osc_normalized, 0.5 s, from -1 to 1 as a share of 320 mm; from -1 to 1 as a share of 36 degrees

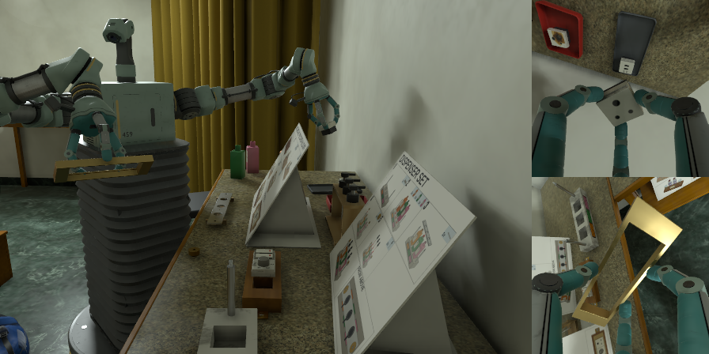R 604 -297 246, 63 -9 -77, -77 4 -64, 65, tips 0 -39 147, 32 27 149, -32 27 149. L 465 545 252, 28 26 -92, -95 -5 -30, 47, tips 0 28 146, 29 -15 146, -29 -16 146. Base. Camera 1407 -564 430, -73 64 -25, 66 76 1

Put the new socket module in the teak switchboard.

[0.000, 0.000, 0.000, 0.000, 0.000, 0.000, 0.30, 0.000, 0.000, 0.000, 0.000, 0.000, 0.000, 0.000, 0.000, 0.000, 0.016, -0.060, 0.150, 0.249, -0.005, -0.489, 0.55, 0.000, 0.000, 0.000, 0.000, 0.000, 0.000, 0.000, 0.000, 0.000, 0.000, 0.000, 0.000]
